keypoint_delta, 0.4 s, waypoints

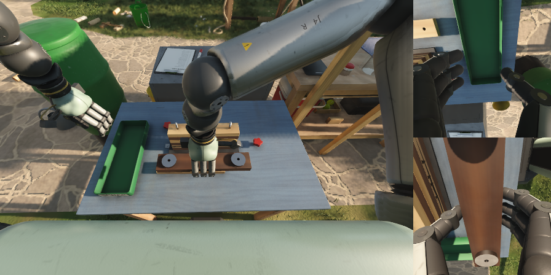R -9 451 211, 0 100 1, 2 1 -100, 50, tips 0 -34 144, 23 33 146, 0 33 147, -23 33 146. L -374 402 315, 0 100 0, -99 0 15, 54, tips 0 37 145, 23 -35 147, 0 -35 147, -23 -35 147. Base. Head 0 56. Camera 656, 0 83 56, 100 0 0

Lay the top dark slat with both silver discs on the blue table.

R500580461500501484500499512t500532489i500482496m500482495r500483496 L500500500495500500505500500t500501500i500499500m500500500r500501499 B500500500
